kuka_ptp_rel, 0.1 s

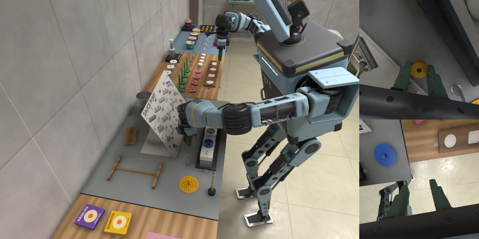R joints 112 99 -74 141 -75 103 58, 256 -403 284, 1 -1 -100, -25 -97 0, 40. L joints 105 11 -113 75 93 -66 85, 520 45 41, 0 0 -100, -36 93 0, 29. Torso joints 469. Base. Camera 630 904 916, -7 -76 -64, -99 11 -3

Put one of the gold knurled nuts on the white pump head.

R: PTP_REL {A1 -0.15, A2 -0.03, A3 -0.17, A4 -0.02, A5 -0.16, A6 -0.12, A7 -0.03}
L: PTP_REL {A1 2.11, A2 2.30, A3 0.28, A4 3.54, A5 0.89, A6 -1.03, A7 7.33}
L: GRIP(21.1)
